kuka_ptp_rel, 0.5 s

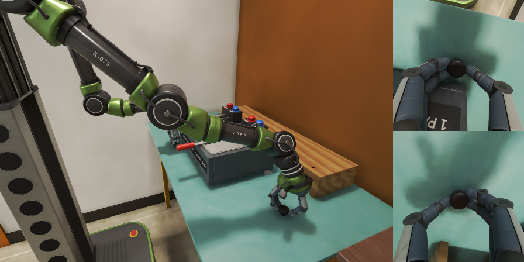R joints 15 38 35 -32 -51 -119, 669 -419 785, -4 7 -100, -50 86 8, 24, tips 0 -21 145, 12 20 146, -12 20 146. L joints -14 0 91 -34 -102 -74, 446 181 786, 1 -8 -100, -10 99 -8, 24, tips 0 20 145, 12 -22 146, -12 -21 146. Torso joints 679. Base. Camera 230 -802 1321, 30 85 -43, 94 -35 -3

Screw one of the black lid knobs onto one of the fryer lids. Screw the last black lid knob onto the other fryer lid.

R: PTP_REL {A1 -0.04, A2 -0.39, A3 1.11, A4 0.29, A5 -0.62, A6 -0.44}
R: GRIP(9.6)
L: PTP_REL {A1 -0.09, A2 -0.07, A3 0.50, A4 -0.04, A5 -0.40, A6 -0.16}
L: GRIP(9.4)
L: SET_middle({middle_x 0.0, middle_y 1.6, middle_z -0.3})
SET_torso({t1 26.8})
